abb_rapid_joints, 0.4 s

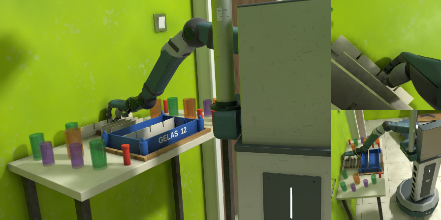R joints -73 67 72 -32 0, 285 769 45, 17 56 -81, 24 77 58, 9, tips 15 35 125, 21 58 126, 4 59 126. Torso joints 612. Base. Camera -997 -59 411, 89 39 -22, 39 -92 -8
MoveAbsJ [-72.6,67.4,71.8,-31.9,0.1], vmax, fine, tool0;
g_MoveTo 8.9;
Set_thumb [15.5,34.9,124.9];
Set_index [20.7,58.4,125.9];
Set_middle [3.7,59.1,125.6];
Set_torso [611.8];
Set_base [0.0,0.0,0.0];

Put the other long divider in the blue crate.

g_MoveTo 0.4;
Set_thumb [15.4,39.6,124.1];
Set_index [20.7,54.6,125.6];
Set_middle [3.7,52.7,125.2];
Set_base [-0.2,0.0,0.0];
